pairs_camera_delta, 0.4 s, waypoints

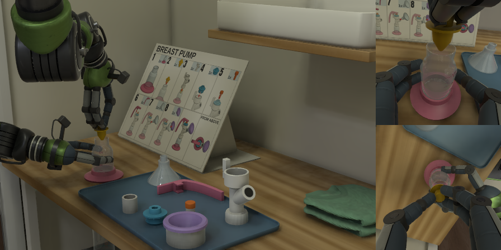R -208 -9 1507, 2 96 27, -42 25 -87, 7, tips 0 -12 145, 12 12 147, -12 13 147. L -211 76 1526, 79 12 61, 58 22 -79, 43, tips 0 30 144, 12 -30 146, -12 -30 146. Base. Camera 1334, -2 -96 -27

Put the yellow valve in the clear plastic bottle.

R: position x=+0 y=+21 z=+7 grip=-7 thumb thumb_x=+0 thumb_y=+8 thumb_z=-3 index index_x=+0 index_y=-7 index_z=-3 middle middle_x=+0 middle_y=-8 middle_z=-3 | L: position x=-1 y=+8 z=+2 rotation rx=-0.7 ry=-0.2 rz=+0.5 grip=-15 thumb thumb_x=+0 thumb_y=-35 thumb_z=-15 index index_x=+0 index_y=+31 index_z=-11 middle middle_x=+0 middle_y=+31 middle_z=-11 | base forward=+0 left=+0 turn_left=+0.0
